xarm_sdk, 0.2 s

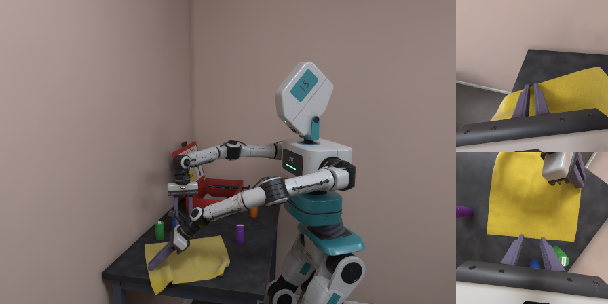R 618 -56 102, 0 9 -100, 100 -4 0, 45. L 759 141 18, 70 -8 -71, -11 -99 0, 12. Base. Camera 756 1310 669, -23 -95 -19, -97 24 0
right.set_servo_cartesian([618.0, -56.5, 101.5, -179.9, -5.2, 87.6])
right.set_gripper_position(298)
left.set_servo_cartesian([758.8, 140.9, 18.4, -179.9, -45.0, -6.5])
left.set_gripper_position(80)
base.move(0.0, 0.0, 0.0)

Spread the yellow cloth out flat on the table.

right.set_servo_cartesian([618.3, -56.4, 101.3, -179.8, -5.2, 87.6])
left.set_servo_cartesian([775.3, 139.2, 16.5, -179.9, -44.9, -6.5])
base.move(0.0, 0.1, 0.0)
